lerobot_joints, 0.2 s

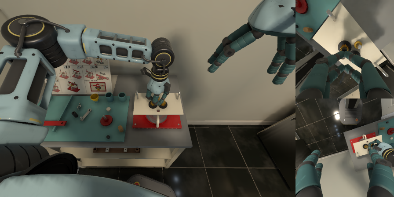R joints 152 28 -120 93 -38 95 142, 404 -119 420, 0 0 -100, 0 100 0, 112, tips 19 -66 131, 19 66 131, -19 66 131, -19 -66 131. L joints 108 31 -106 105 -77 80 43, 440 80 181, 0 0 -100, 88 -47 0, 0, tips 19 4 131, 19 -7 132, -19 -6 130, -19 6 130. Torso joints 730. Base. Camera 127 23 584, 60 19 -78, 30 -95 0
{"right_j1.pos": 152.1, "right_j2.pos": 28.5, "right_j3.pos": -120.4, "right_j4.pos": 93.4, "right_j5.pos": -38.3, "right_j6.pos": 94.7, "right_j7.pos": 142.0, "right_grip.pos": 100, "right_thumb_x.pos": 18.6, "right_thumb_y.pos": -65.9, "right_thumb_z.pos": 131.1, "right_index_x.pos": 18.6, "right_index_y.pos": 65.7, "right_index_z.pos": 131.2, "right_middle_x.pos": -18.6, "right_middle_y.pos": 65.7, "right_middle_z.pos": 131.2, "right_ring_x.pos": -18.6, "right_ring_y.pos": -65.7, "right_ring_z.pos": 131.2, "left_j1.pos": 108.3, "left_j2.pos": 30.9, "left_j3.pos": -106.2, "left_j4.pos": 104.8, "left_j5.pos": -76.7, "left_j6.pos": 80.0, "left_j7.pos": 42.8, "left_grip.pos": 0, "left_thumb_x.pos": 18.9, "left_thumb_y.pos": 4.4, "left_thumb_z.pos": 131.2, "left_index_x.pos": 18.6, "left_index_y.pos": -7.0, "left_index_z.pos": 132.1, "left_middle_x.pos": -18.6, "left_middle_y.pos": -6.2, "left_middle_z.pos": 130.4, "left_ring_x.pos": -18.6, "left_ring_y.pos": 6.1, "left_ring_z.pos": 130.4, "t1.pos": 730.0, "forward.pos": 0.0, "left.pos": 0.0, "turn_left.pos": 0.0}

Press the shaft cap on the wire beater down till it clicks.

{"right_j1.pos": 152.1, "right_j2.pos": 28.5, "right_j3.pos": -120.4, "right_j4.pos": 93.4, "right_j5.pos": -38.3, "right_j6.pos": 94.6, "right_j7.pos": 142.0, "right_grip.pos": 100, "right_thumb_x.pos": 18.6, "right_thumb_y.pos": -65.8, "right_thumb_z.pos": 131.2, "right_index_x.pos": 18.6, "right_index_y.pos": 65.7, "right_index_z.pos": 131.2, "right_middle_x.pos": -18.6, "right_middle_y.pos": 65.7, "right_middle_z.pos": 131.2, "right_ring_x.pos": -18.6, "right_ring_y.pos": -65.7, "right_ring_z.pos": 131.2, "left_j1.pos": 108.4, "left_j2.pos": 31.1, "left_j3.pos": -106.1, "left_j4.pos": 104.9, "left_j5.pos": -76.5, "left_j6.pos": 80.0, "left_j7.pos": 42.6, "left_grip.pos": 0, "left_thumb_x.pos": 18.9, "left_thumb_y.pos": -3.1, "left_thumb_z.pos": 127.7, "left_index_x.pos": 18.6, "left_index_y.pos": 6.0, "left_index_z.pos": 125.6, "left_middle_x.pos": -18.6, "left_middle_y.pos": 2.8, "left_middle_z.pos": 125.9, "left_ring_x.pos": -18.6, "left_ring_y.pos": -2.9, "left_ring_z.pos": 125.9, "t1.pos": 730.3, "forward.pos": -0.2, "left.pos": 0.0, "turn_left.pos": 0.0}
